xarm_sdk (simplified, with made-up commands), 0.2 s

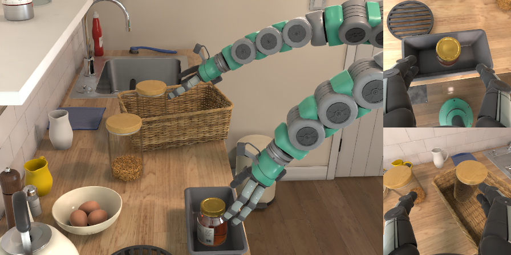R 869 -254 225, 83 -12 -54, -13 -99 0, 119, tips 0 -69 146, 12 67 146, -12 67 147. L 693 171 124, 57 -3 -82, -4 -100 0, 116, tips 0 67 146, 12 -66 146, -12 -66 146. Camera 717 1039 745, 8 -89 -45, -100 -9 0
right.set_servo_cartesian([869.3, -254.5, 225.4, 179.6, -57.4, -7.4])
right.set_gripper_position(800)
right.move_thumb(0.0, -68.7, 145.7)
right.move_index(11.5, 67.2, 146.3)
right.move_middle(-11.5, 66.9, 146.6)
left.set_servo_cartesian([693.0, 171.4, 123.9, 179.9, -35.1, -2.5])
left.set_gripper_position(779)
left.move_thumb(0.0, 66.9, 145.5)
left.move_index(11.5, -65.9, 146.4)
left.move_middle(-11.5, -65.8, 146.4)

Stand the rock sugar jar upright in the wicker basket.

right.set_servo_cartesian([881.3, -209.3, 210.7, 179.8, -59.4, -7.1])
right.move_thumb(0.0, -68.6, 145.7)
right.move_index(11.5, 67.5, 146.2)
right.move_middle(-11.5, 67.0, 146.5)
left.set_servo_cartesian([669.0, 172.6, 172.9, 179.9, -34.8, -2.6])
left.move_thumb(0.0, 66.7, 145.6)
left.move_index(11.5, -66.1, 146.3)
left.move_middle(-11.5, -65.4, 147.1)
